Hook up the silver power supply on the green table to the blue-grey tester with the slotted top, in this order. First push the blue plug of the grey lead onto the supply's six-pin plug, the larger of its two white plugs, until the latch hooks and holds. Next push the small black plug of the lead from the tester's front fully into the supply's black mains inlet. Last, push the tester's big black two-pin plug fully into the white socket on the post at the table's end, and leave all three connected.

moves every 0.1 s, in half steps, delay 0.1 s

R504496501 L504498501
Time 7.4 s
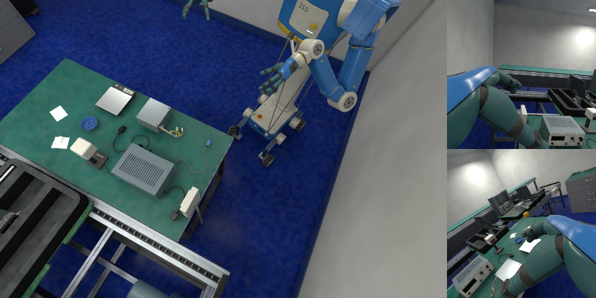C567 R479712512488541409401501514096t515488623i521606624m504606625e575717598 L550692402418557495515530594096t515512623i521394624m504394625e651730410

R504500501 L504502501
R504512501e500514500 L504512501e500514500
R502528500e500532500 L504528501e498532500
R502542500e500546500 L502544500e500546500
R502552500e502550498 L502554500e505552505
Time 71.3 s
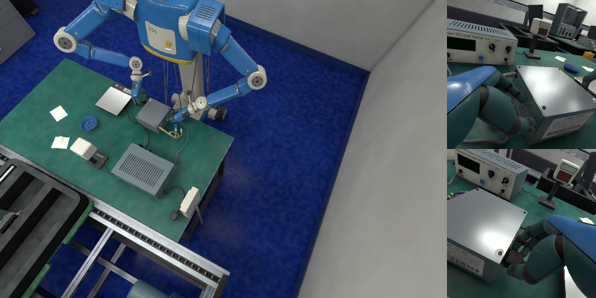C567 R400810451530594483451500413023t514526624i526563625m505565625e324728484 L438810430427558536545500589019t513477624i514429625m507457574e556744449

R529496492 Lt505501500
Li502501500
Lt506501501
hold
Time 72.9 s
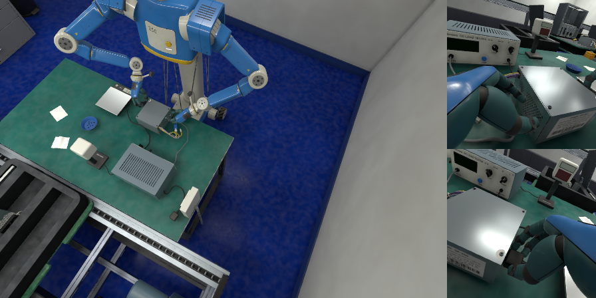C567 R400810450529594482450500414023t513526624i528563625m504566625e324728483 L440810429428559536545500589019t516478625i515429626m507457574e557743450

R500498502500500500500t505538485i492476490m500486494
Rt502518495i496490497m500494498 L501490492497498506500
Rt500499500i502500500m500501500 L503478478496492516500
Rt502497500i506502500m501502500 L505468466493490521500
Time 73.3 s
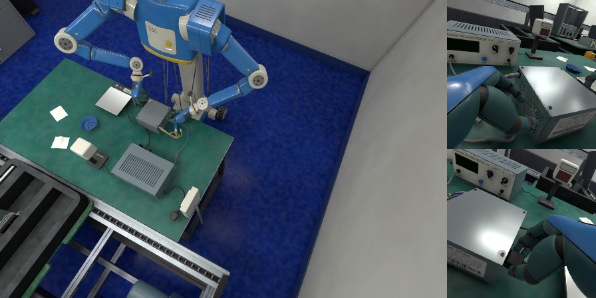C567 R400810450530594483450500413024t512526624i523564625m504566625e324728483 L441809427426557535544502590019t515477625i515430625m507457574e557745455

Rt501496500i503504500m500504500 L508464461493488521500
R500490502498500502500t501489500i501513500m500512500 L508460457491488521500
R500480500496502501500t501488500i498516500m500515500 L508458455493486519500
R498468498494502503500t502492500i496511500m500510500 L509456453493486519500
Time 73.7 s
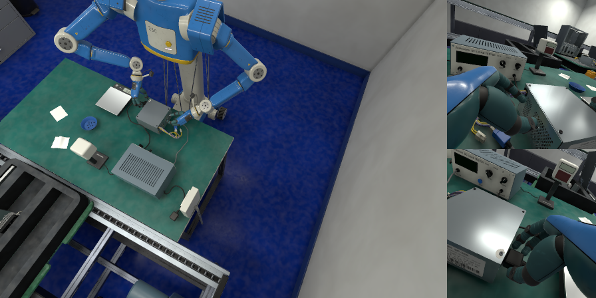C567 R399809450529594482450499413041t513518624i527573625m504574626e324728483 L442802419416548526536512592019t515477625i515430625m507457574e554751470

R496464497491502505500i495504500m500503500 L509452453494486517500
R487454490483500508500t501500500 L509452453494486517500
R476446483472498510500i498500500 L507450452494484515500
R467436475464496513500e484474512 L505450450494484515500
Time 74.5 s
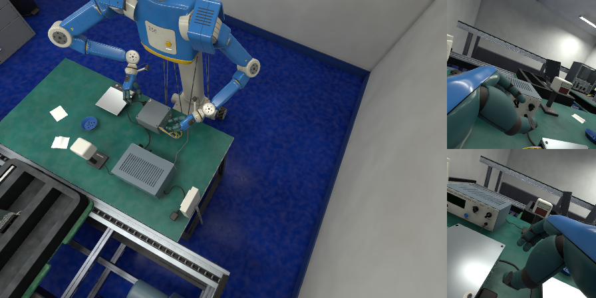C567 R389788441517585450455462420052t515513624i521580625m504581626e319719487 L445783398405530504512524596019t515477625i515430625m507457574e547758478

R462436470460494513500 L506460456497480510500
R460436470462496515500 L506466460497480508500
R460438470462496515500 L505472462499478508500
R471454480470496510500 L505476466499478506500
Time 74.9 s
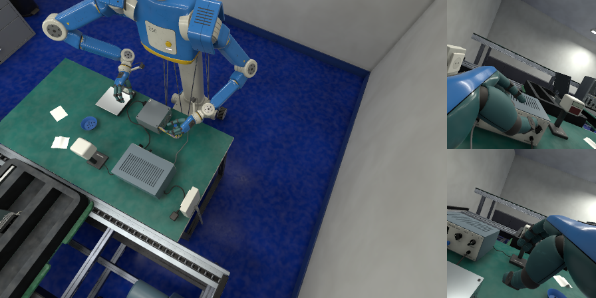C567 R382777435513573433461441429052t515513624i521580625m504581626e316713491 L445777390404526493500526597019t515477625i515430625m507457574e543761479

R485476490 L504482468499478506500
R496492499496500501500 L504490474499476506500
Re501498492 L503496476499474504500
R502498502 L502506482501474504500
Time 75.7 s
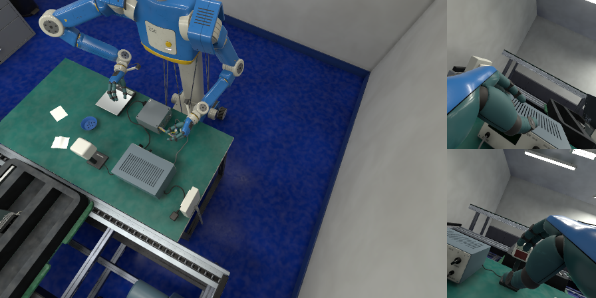C567 R379772433511566426464433435052t515513624i521580625m504581626e315711491 L446777381409520464470525592019t515477625i515430625m507457574e527769489

L502498500
hold
hold
hold
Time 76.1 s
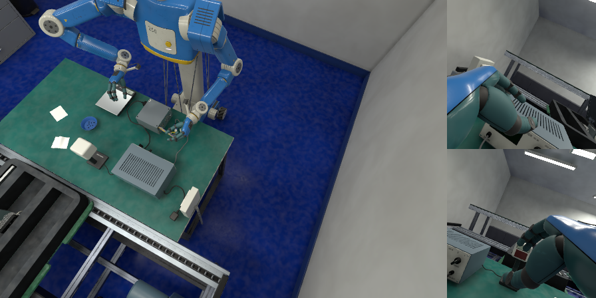C567 R379772433511566426464433435052t515513624i521580625m504581626e315711491 L447777381409520464470525592019t515477625i515430625m507457574e527769489

L502496502
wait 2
L502498500
B497504503
B489512510
B479522519
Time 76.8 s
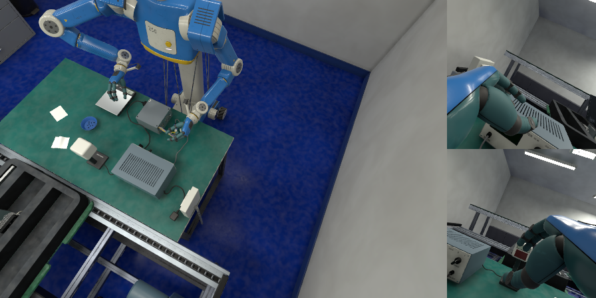C567 R380773433512566426464433435052t515513624i521580625m504581626e318711491 L448777381409521464469525592019t515477625i515430625m507457574e530769491

B470532528
B463539534
B458544539
B456545540
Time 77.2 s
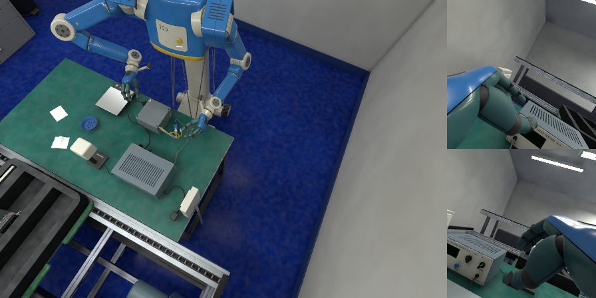C567 R405773434518566427470433432052t515513624i521580625m504581626e340712485 L477777388412521456461525589019t515477625i515430625m507457574e551769506

B458543539
B462538535
B469532529
B477523521
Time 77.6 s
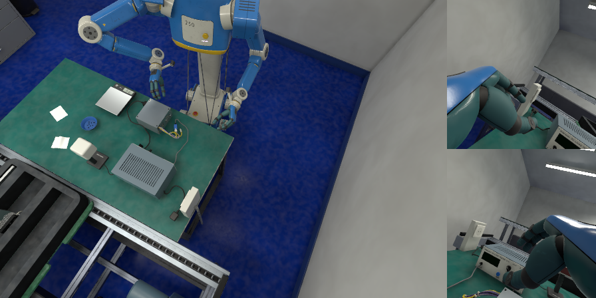C567 R438772439525566429478433429052t515513624i521580625m504581626e365711483 L515777401418520447452524584019t515477625i515430625m507457574e573769525

B488513512
B497506504
B503507500
B505514500
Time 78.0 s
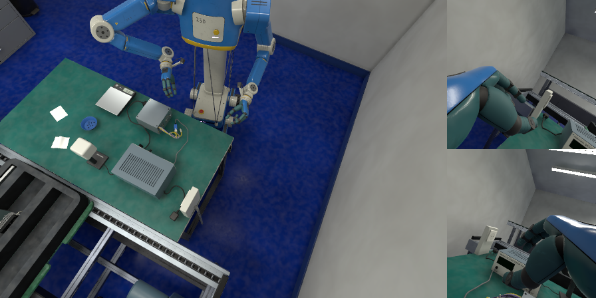C567 R446772441528566430480433429052t515513624i521580625m504581626e370711483 L524777405419520445449525583019t515477625i515430625m507457574e577769528

B507523500
B509531500
B511539500
B513545500
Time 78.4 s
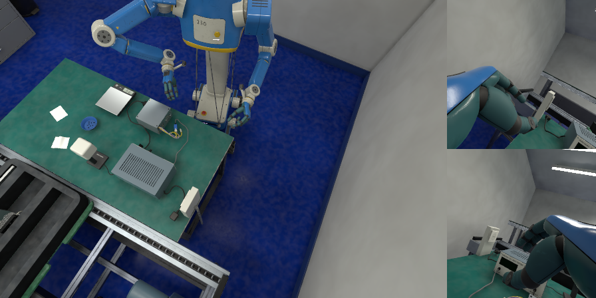C567 R454773436528566430479433429052t515513624i521580625m504581626e382712476 L532777400419521444450525583019t515477625i515430625m507457574e589769523

B516550500
B517555500
B518559500
B519564501
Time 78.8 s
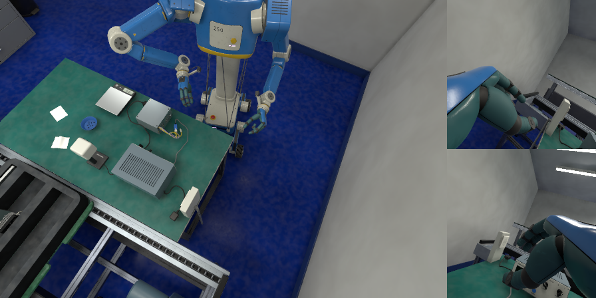C567 R475773425528566430480433428052t515513624i521580625m504581626e403712465 L553777389419521445449525583019t515477625i515430625m507457574e610769512

B521567501
B521569500
B522571500
B522571500
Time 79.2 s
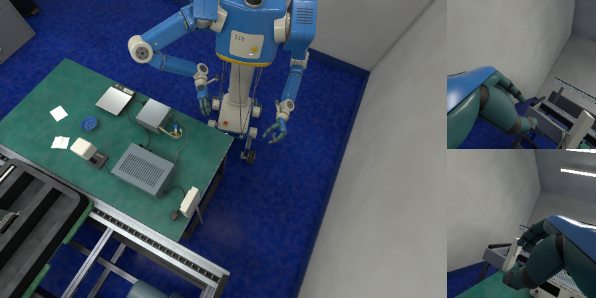C567 R502772411528566430480433428052t515513624i521580625m504581626e430712451 L579777376419520444449525583019t515477625i515430625m507457574e637769498

B521570501
B520567501
B520565500
B519562500
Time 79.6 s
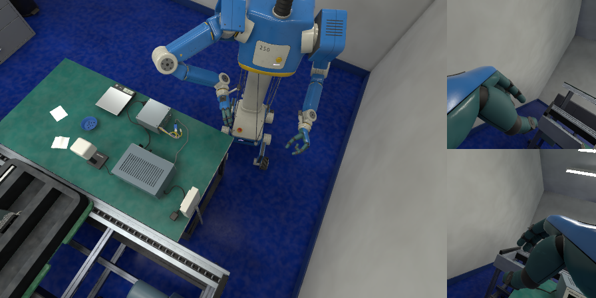C567 R533772395528566430480433428052t515513624i521580625m504581626e457711437 L610777360419520444449525583019t515477625i515430625m507457574e664769484

B517558500
B516554500
B514547500
B512540501
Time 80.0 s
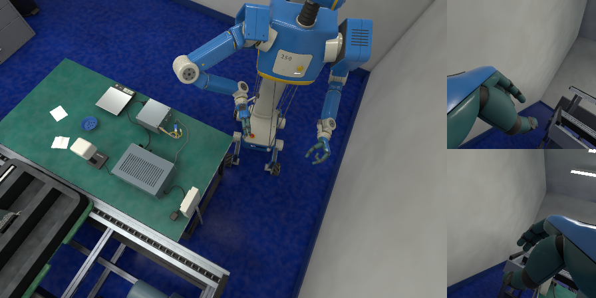C567 R555772384528566431480433428052t515513624i521580625m504581626e478711427 L632777349419520444449524583019t515477625i515430625m507457574e685769473

B511534501
B508526500
B506519500
B503511500
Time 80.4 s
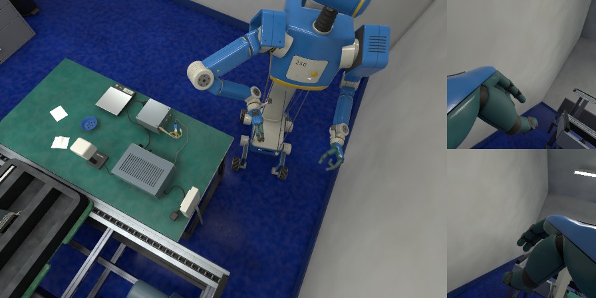C567 R565772379528566431480433428052t515513624i521580625m504581626e489711421 L642777344419520444449524583019t515477625i515430625m507457574e696769468

B503503501
B508499503
B518498507
B530499511
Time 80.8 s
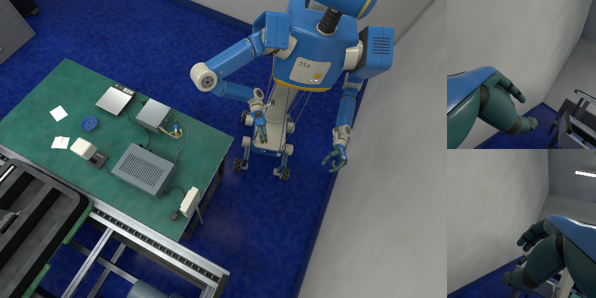C567 R566772377528566430480433428052t515513624i521580625m504581626e489711416 L644777342420520444449525582019t515477625i515430625m507457574e696769465

B541499515
B550498519
B556498522
B562497524
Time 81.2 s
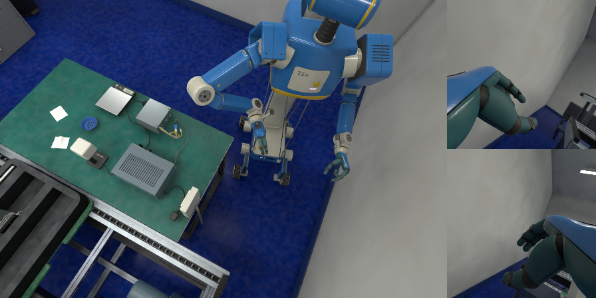C567 R567772352532566432485433427052t515513624i521580625m504581626e488711390 L647777322423520439444525579019t515477625i515430625m507457574e692769449

B566497525
B570497527
B569498526
B567498526
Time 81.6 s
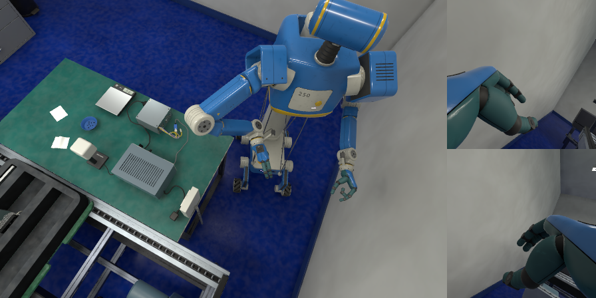C567 R569772325537566435489433426052t515513624i521580625m504581626e489711352 L651777300427520434439525575019t515477625i515430625m507457574e687769427

B562498524
B557498522
B550498519
B541498516
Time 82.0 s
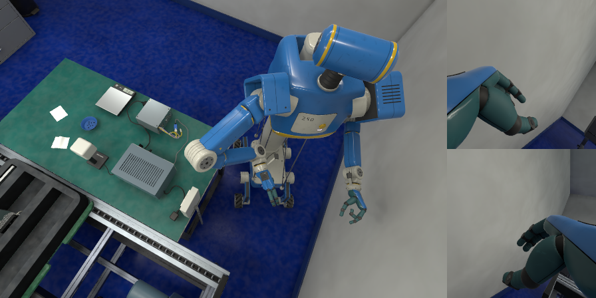C567 R575773297541566437494433426052t515513624i521580625m504581626e492711320 L658777277432521430434525571019t515477625i515430625m507457574e685769408

B532498512
B520498508
L501494508
hold
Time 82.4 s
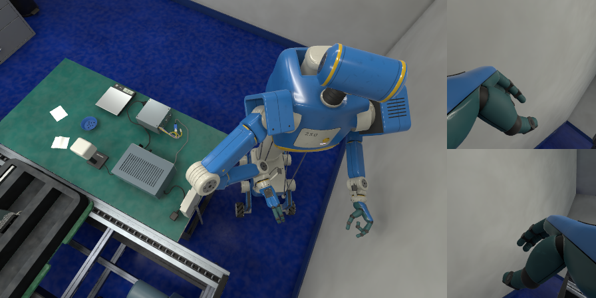C567 R577773283543566439497434425052t515513624i521580625m504581626e494711308 L661778267434521428432524569019t515477625i515430625m507457574e684769401

hold
hold
hold
hold
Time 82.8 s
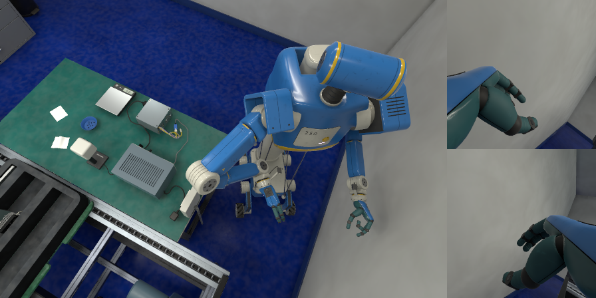C567 R577772285543566439497433426052t515513624i521580625m504581626e494711308 L661777268434520427432525569019t515477625i515430625m507457574e685769401

hold
hold
hold
hold
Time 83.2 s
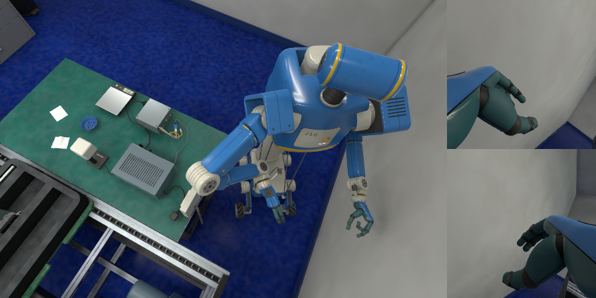C567 R577772285543566439497433426052t515513624i521580625m504581626e494711308 L661777268434520427432525569019t515477625i515430625m507457574e685769401

hold
R506510469503486492500
R509524435506474485500
R498532411515470482500e482456510
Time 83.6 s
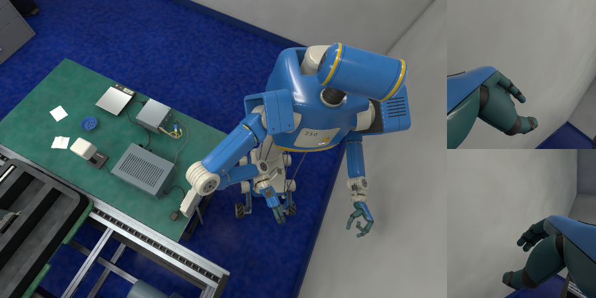C567 R578774281548565442499434425052t515513624i521580625m504580626e493708308 L661777268434520427432525569019t515477625i515430625m507457574e685769401

R485534407522472487500
R466534408527476492500
R454532411533482497500
R437532413538490499500
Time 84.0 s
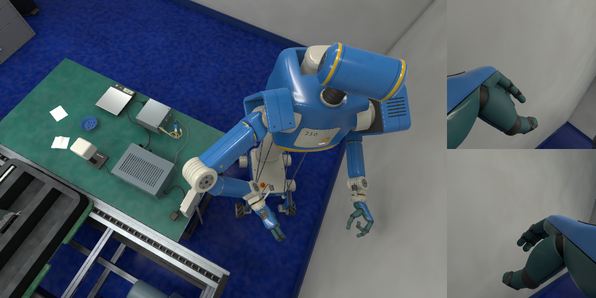C567 R574782262563568464508448415052t515513624i521580625m504580626e491700309 L661777268434520427432525569019t515477625i515430625m507457574e684769401

R425528415542498504500e498456500
R416522422542504506500e498460502
R411516431541510508500e500464500
R409512441539516509500
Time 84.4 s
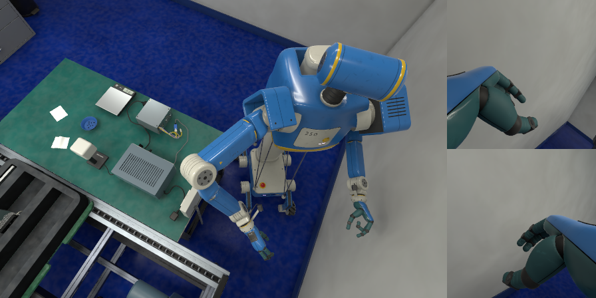C567 R561787248562576482509470405052t515513624i521580625m504580626e490692310 L661777268434520427432525569019t515477625i515430625m507457574e685769401

R408506449537520509500
R409504455535524509500
R407500461533526509500
R410496465531528508500
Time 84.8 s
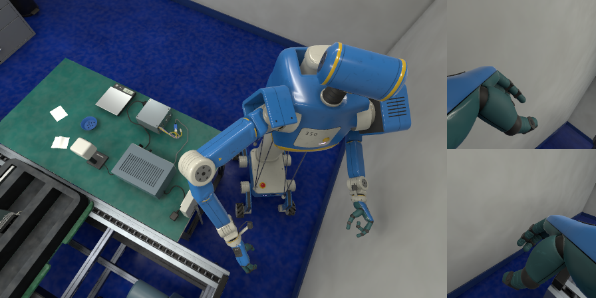C567 R541789238555583495495496400052t515513624i521580625m504580626e489689312 L661777268434520427432525569019t515477625i515430625m507457574e684768401

R409496471529530508500
R412494478529530508500
R412492482527532508500
R413490488527532508500
